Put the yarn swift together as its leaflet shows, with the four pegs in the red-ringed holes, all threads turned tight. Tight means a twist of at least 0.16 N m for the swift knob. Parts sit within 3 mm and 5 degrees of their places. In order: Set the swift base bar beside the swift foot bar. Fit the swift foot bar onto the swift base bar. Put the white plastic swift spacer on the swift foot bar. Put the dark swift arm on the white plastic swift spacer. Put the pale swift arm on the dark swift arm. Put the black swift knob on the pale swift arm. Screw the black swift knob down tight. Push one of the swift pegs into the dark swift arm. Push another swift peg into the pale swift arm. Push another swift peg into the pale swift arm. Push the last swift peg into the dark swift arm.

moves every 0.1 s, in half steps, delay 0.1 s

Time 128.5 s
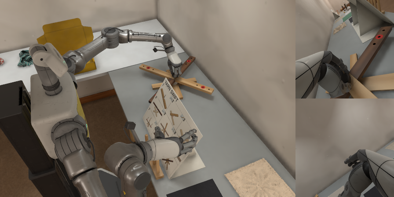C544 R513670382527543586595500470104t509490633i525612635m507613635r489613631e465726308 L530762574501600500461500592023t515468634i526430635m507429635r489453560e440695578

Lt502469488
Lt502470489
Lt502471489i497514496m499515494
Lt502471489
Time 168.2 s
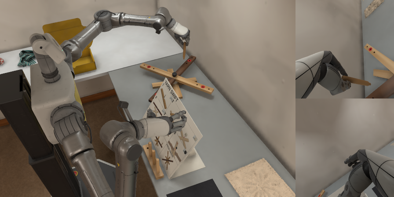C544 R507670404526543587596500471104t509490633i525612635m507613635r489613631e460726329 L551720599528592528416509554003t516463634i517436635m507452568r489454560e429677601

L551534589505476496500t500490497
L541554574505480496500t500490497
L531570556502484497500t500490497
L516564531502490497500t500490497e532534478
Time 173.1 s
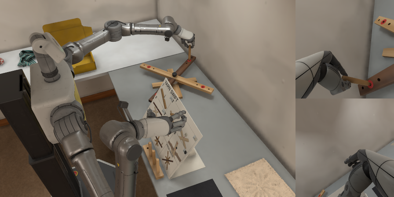C544 R507670404526543587596500471104t509490633i525612635m507613635r489613631e459726329 L560740617525591534409511539003t516463634i517436635m507452568r489454560e440690593

L502506501t498489497
L497506501t498489497
L492510498t498489497
L490510497t498489497
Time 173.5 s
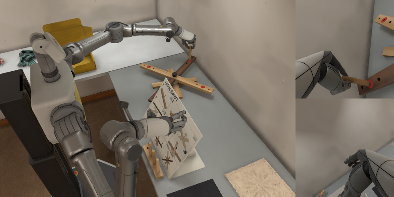C544 R507670404526543587596500471104t509490633i525612635m507613635r489613631e459726329 L561742618525591534409511539003t516463634i517436635m507452568r489454560e440691593

Lt498489497
Lt498489497
Lt498489496
Lt498489496
L496498500t499495498i501505498
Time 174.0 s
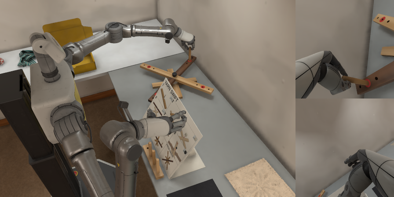C544 R507670404526543587596500471104t509490633i525612635m507613635r489613631e459726329 L560743617525591534409511539003t516463634i517436635m507452568r489454560e440691593

L496500500t500500501i500501500
L497502501t500501500i500499500
hold
L496490500t500500499i500499500
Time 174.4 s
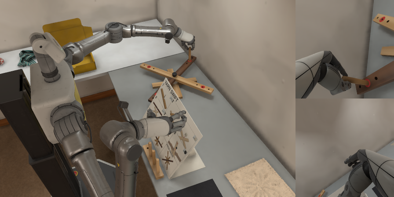C544 R507670404526543587596500471104t509490633i525612635m507613635r489613631e459726329 L560743617525591534409511539006t516465635i517435635m507452568r489454560e440692593

L496474500t500501500i500499500
Re503500499 L494448494t499505500i499495500m500500501r500500501e499470502
L489422484500504500500t499508500i499492500m500500502r500502505e491456506
L477418460500508500500t498510500i499489500m500501508r500501506e475456518
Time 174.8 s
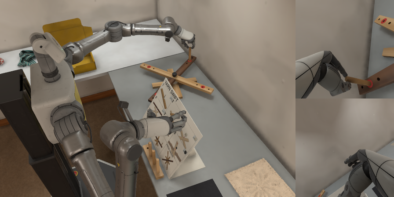C544 R507671404526543587596500471104t509490633i525612635m507613635r489613631e459726329 L560736617525591534409511540010t515468634i517432635m507452568r489454561e438686595

L463438430498512499500i500492500m500501505r500501506e459466529
L452460413497514501500t499504500i500495500m500501507r500501506e456476530
L451472407496516500500m500500506e461484526
L452476403495516501500r500501503e463482519
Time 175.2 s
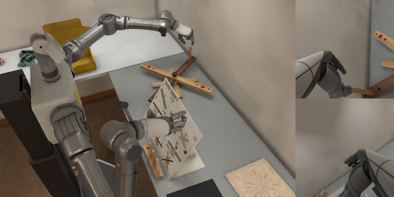C544 R507670404526542587596500471104t509490633i525612635m507613635r489613631e459726329 L552724601529591531413511548023t514477634i516422635m507453576r489456569e428679601

L452478403495516501500
L452476403496518502500
L452474403497518501500
L450476402496518500500
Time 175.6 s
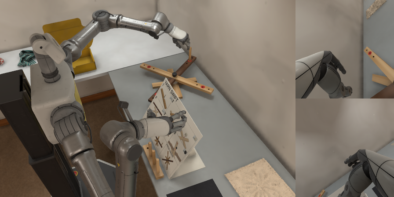C544 R507670404526543587596500471104t509490633i525612635m507613635r489613631e460726329 L543719580532591526419512558024t514477634i516421635m507453580r489457571e421676605

L449476403495518501500
L452476403495518501500
L452476403495516501500
L452474403496516502500e502482497
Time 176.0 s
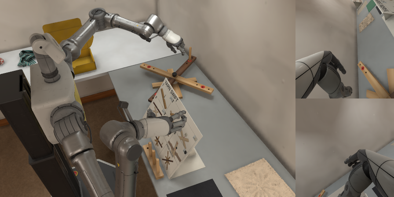C544 R507670404526543587596500471104t509490633i525612635m507613635r489613631e460726329 L533714559535591520427514567024t514477634i516421635m507453580r489457571e418674606

L452474403497518501500
L452476403497518501500
L452476403496518500500
L452474403495518501500
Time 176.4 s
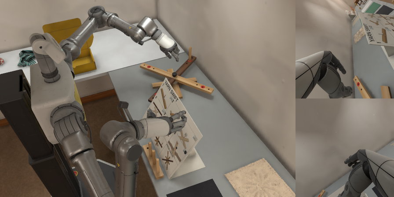C544 R507670404526543587596500471104t509490633i525612635m507613635r489613631e460726329 L523708538537592514436515575024t514477634i516421635m507453580r489457571e420671605

L452474403496518502500
L452476403497516501500
L453476404496516500500e530486481
L452476405496518500500
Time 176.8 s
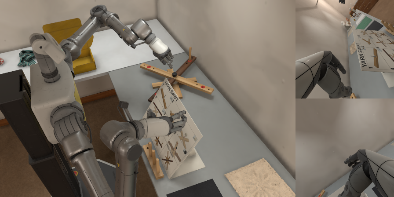C544 R507671404526543587596500471104t509490633i525612635m507613635r489613631e460726329 L513703517538592507445516582024t514477634i516421635m507453580r489457571e425668601

L452476403497518501500
L454484402497518501500
L459500402497518501500
L462520404498518499500
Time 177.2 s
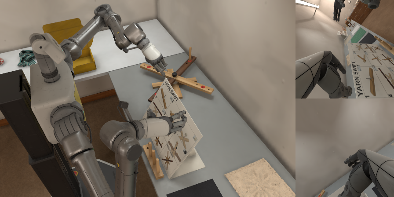C544 R507670404526543587596500471104t509490633i525612635m507613635r489613631e460726329 L505700498539592502455517588024t514477634i516421635m507453580r489457571e432666597

L467540408501516498500
L471554412501516498500
L475562414501516498500
L476564415502516497500
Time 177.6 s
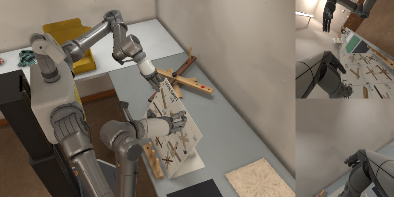C544 R507671404526543587596500471104t509490633i525612635m507613635r489613631e460726329 L497709475539592497467517593024t514477634i516421635m507453580r489457571e449675584

L476564415502516497500
L476564415504516498500
L476564415504516498500
L476564415502516497500e543552425
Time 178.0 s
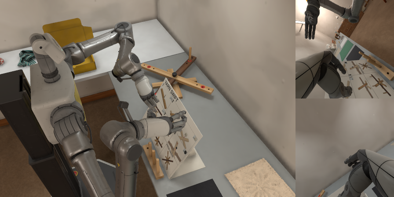C544 R507671404526543587596500471104t509490633i525612635m507613635r489613631e460726329 L493723457540591495479514597024t514477634i516421635m507453580r489457571e461687569

L478564417502516497500
L477564418502516497500
L478568424501514498500
L483560443501510498500
